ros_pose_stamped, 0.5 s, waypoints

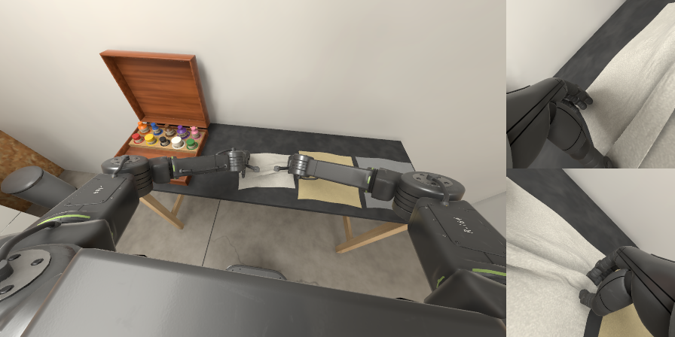R 568 -92 852, 0 0 -100, 100 -2 0, 9, tips 14 33 102, 18 47 103, 3 63 104, -10 52 102, -23 53 92. L 570 107 851, 7 0 -100, -100 3 -7, 81, tips 13 21 98, 18 -79 105, 4 -79 105, -11 -79 102, -23 -79 90. Base. Head 8 55. Camera 126 10 1479, 56 8 -82, 14 -99 0
right_pose: {position: {x: 0.5678, y: -0.0922, z: 0.8515}, orientation: {x: 0.715, y: 0.699, z: 0.001, w: 0.003}}
right_gripper: {position: 0.0095}
right_thumb: {thumb_x: 0.0143, thumb_y: 0.0332, thumb_z: 0.1016}
right_index: {index_x: 0.0176, index_y: 0.0474, index_z: 0.1035}
right_middle: {middle_x: 0.0031, middle_y: 0.0631, middle_z: 0.1044}
right_ring: {ring_x: -0.0101, ring_y: 0.0517, ring_z: 0.1023}
right_little: {little_x: -0.0234, little_y: 0.0531, little_z: 0.0918}
left_pose: {position: {x: 0.5705, y: 0.1074, z: 0.8506}, orientation: {x: -0.697, y: 0.716, z: -0.025, w: 0.025}}
left_gripper: {position: 0.0806}
left_thumb: {thumb_x: 0.0134, thumb_y: 0.0208, thumb_z: 0.0984}
left_index: {index_x: 0.0177, index_y: -0.0788, index_z: 0.1051}
left_middle: {middle_x: 0.0036, middle_y: -0.0791, middle_z: 0.1053}
left_ring: {ring_x: -0.0106, ring_y: -0.0794, ring_z: 0.1021}
left_little: {little_x: -0.0230, little_y: -0.0789, little_z: 0.0900}
base: {forward: 0.0000, left: 0.0000, turn_left: 0.000}
head: {pan: 0.141, tilt: 0.961}

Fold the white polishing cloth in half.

right_pose: {position: {x: 0.5657, y: -0.0925, z: 0.8485}, orientation: {x: 0.715, y: 0.699, z: -0.002, w: -0.001}}
right_gripper: {position: 0.0056}
right_thumb: {thumb_x: 0.0140, thumb_y: 0.0341, thumb_z: 0.1012}
right_index: {index_x: 0.0176, index_y: 0.0465, index_z: 0.1032}
right_middle: {middle_x: 0.0039, middle_y: 0.0587, middle_z: 0.1043}
right_ring: {ring_x: -0.0102, ring_y: 0.0523, ring_z: 0.1023}
right_little: {little_x: -0.0233, little_y: 0.0538, little_z: 0.0918}
left_pose: {position: {x: 0.5713, y: 0.1079, z: 0.8483}, orientation: {x: -0.698, y: 0.716, z: -0.018, w: 0.015}}
left_gripper: {position: 0.0622}
left_thumb: {thumb_x: 0.0129, thumb_y: 0.0038, thumb_z: 0.1046}
left_index: {index_x: 0.0177, index_y: -0.0738, index_z: 0.1060}
left_middle: {middle_x: 0.0031, middle_y: -0.0759, middle_z: 0.1053}
left_ring: {ring_x: -0.0106, ring_y: -0.0736, ring_z: 0.1021}
left_little: {little_x: -0.0230, little_y: -0.0754, little_z: 0.0910}
base: {forward: 0.0001, left: -0.0001, turn_left: 0.000}
